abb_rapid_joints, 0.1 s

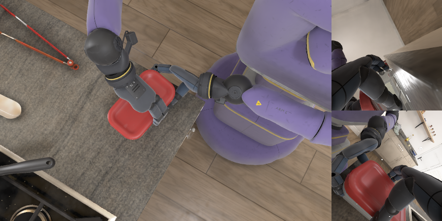R joints 35 69 -38 109 97 -61 -61, 424 -323 984, 19 -2 -98, 14 99 1, 83, tips 16 -18 100, 26 91 107, 7 91 107. L joints 48 -17 -92 68 -12 -18 -19, 366 -320 937, 79 -52 -32, 55 84 0, 72, tips 17 8 105, 26 -79 106, 7 -79 106. Torso joints 409. Camera 563 -186 1799, -19 -10 -98, -51 86 1
T_ROB_R: MoveAbsJ [34.8,69.4,-38.2,109.1,97.2,-60.8,-61.1], vmax, fine, tool0;
T_ROB_R: g_MoveTo 82.6;
T_ROB_R: Set_thumb [16.3,-18.4,100.1];
T_ROB_R: Set_index [26.3,91.2,106.6];
T_ROB_R: Set_middle [7.2,91.2,106.6];
T_ROB_L: MoveAbsJ [48.2,-16.8,-91.6,67.7,-11.8,-18.1,-18.8], vmax, fine, tool0;
T_ROB_L: g_MoveTo 71.5;
T_ROB_L: Set_thumb [16.8,7.9,104.8];
T_ROB_L: Set_index [26.3,-79.2,106.4];
T_ROB_L: Set_middle [7.2,-79.2,106.4];
Set_torso [409.4];

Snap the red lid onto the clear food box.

T_ROB_R: MoveAbsJ [33.5,70.4,-37.6,108.7,98.8,-59.5,-63.2], vmax, fine, tool0;
T_ROB_R: g_MoveTo 79.0;
T_ROB_R: Set_thumb [15.4,-14.7,101.5];
T_ROB_R: Set_index [26.3,82.5,108.3];
T_ROB_R: Set_middle [7.2,85.7,107.5];
T_ROB_L: g_MoveTo 68.0;
T_ROB_L: Set_thumb [16.6,5.9,105.2];
T_ROB_L: Set_index [26.3,-77.7,106.4];
T_ROB_L: Set_middle [7.2,-78.2,106.4];
